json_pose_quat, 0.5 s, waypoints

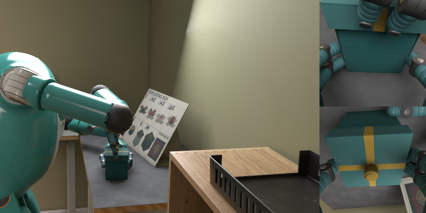R 349 -90 100, 26 -3 -97, 10 99 0, 85, tips 0 -54 146, 12 49 147, -12 49 147. L 360 -52 33, -11 -93 -34, -99 12 0, 80, tips 0 52 146, 12 -44 147, -12 -45 147. Base. Camera 142 -1560 593, 24 95 -20, 97 -24 3
{"right": {"position": [0.349, -0.090, 0.100], "rotation": [0.129, 0.051, 0.990, -0.007], "gripper": 0.085, "thumb": [0.000, -0.054, 0.146], "index": [0.012, 0.049, 0.147], "middle": [-0.012, 0.049, 0.147]}, "left": {"position": [0.360, -0.052, 0.033], "rotation": [0.430, 0.543, -0.612, 0.382], "gripper": 0.080, "thumb": [0.000, 0.052, 0.146], "index": [0.012, -0.044, 0.147], "middle": [-0.012, -0.045, 0.147]}, "base": [0.000, 0.000, 0.000]}

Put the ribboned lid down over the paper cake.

{"right": {"position": [0.350, -0.090, 0.086], "gripper": 0.070, "thumb": [0.000, -0.047, 0.146], "index": [0.012, 0.043, 0.147], "middle": [-0.012, 0.043, 0.147]}, "left": {"gripper": 0.065, "thumb": [0.000, 0.038, 0.145], "index": [0.012, -0.032, 0.145], "middle": [-0.012, -0.035, 0.146]}}
